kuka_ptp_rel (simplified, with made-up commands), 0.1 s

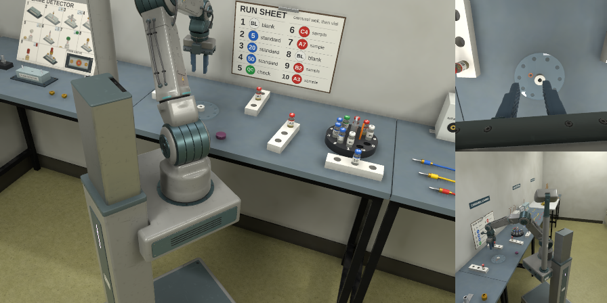R joints -86 32 -44 92 24 64 -5, 370 436 1006, 2 2 -100, 65 -76 0, 34. Torso joints 484. Base. Camera -390 -806 1651, 49 66 -57, 82 -56 5

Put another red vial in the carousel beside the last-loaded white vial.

PTP_REL {A1 -1.02, A2 1.72, A3 1.13, A4 -3.05, A5 0.25, A6 1.38, A7 2.70}
